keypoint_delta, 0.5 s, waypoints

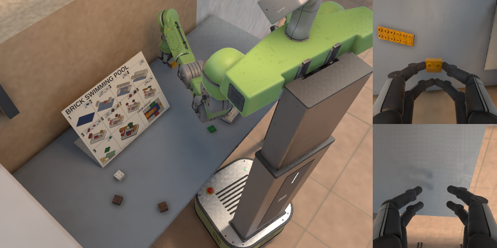R 482 1179 1235, 0 100 0, 57 0 82, 50, tips 19 -33 147, 18 33 147, -18 33 147, -18 -33 146. L -76 1165 1170, -1 100 1, -74 0 -67, 26, tips 19 19 147, 18 -23 147, -18 -6 142, -18 6 142. Base. Camera 1249, 0 82 57, 100 0 0

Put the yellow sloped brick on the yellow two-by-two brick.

R500500500t500499501i500499500m500500500r500500500 L611491450528500498473500497t500483493i500525491m500510495r500490495 B500500500
